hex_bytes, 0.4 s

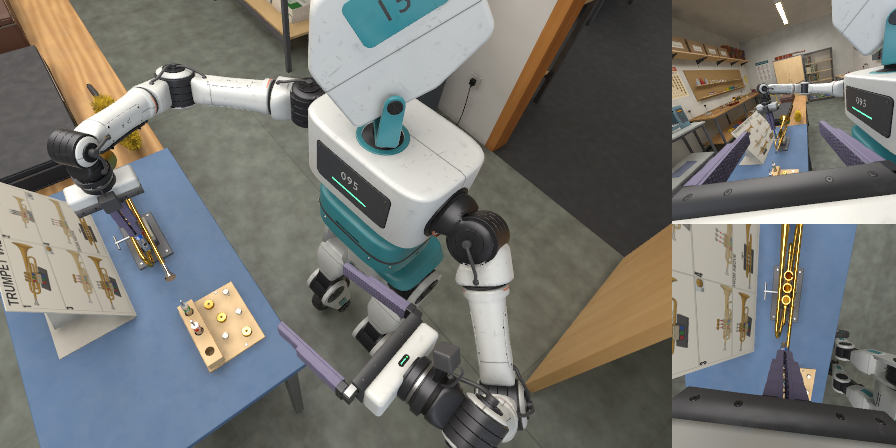R -439 763 484, 0 100 0, 84 0 54, 4. L -1 545 226, -73 13 67, 68 6 73, 128. Base. Camera 995, 4 83 56, 100 -4 0

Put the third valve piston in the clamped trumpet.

CC9795817800800800FFE800800800800800800000800800800
